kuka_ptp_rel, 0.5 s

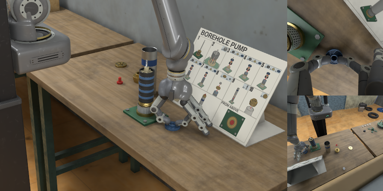R joints 17 52 -27 115 45 31 -39, 415 -309 15, 0 0 -100, 60 -80 0, 16, tips 0 -23 158, 30 118 163, 0 16 160, -30 118 163. Torso joints 794. Base. Camera -523 -1358 806, 55 71 -44, 80 -60 2

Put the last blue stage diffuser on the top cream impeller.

PTP_REL {A1 -6.11, A2 -10.64, A3 -8.30, A4 4.81, A5 -10.74, A6 7.51, A7 4.05}
GRIP(1.0)
SET_index({index_x 0.0, index_y -11.0, index_z 7.3})
SET_ring({ring_x 0.0, ring_y -10.8, ring_z 7.2})
